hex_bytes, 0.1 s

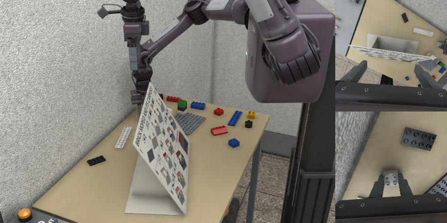R -112 881 1557, 0 100 0, 98 0 18, 31. L -104 456 1160, 0 100 0, 1 0 100, 110. Base. Camera 902, -1 48 87, 100 1 0

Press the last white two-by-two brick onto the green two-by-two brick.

80180A7C77FC7F980FFFF800800800800800800000800800800
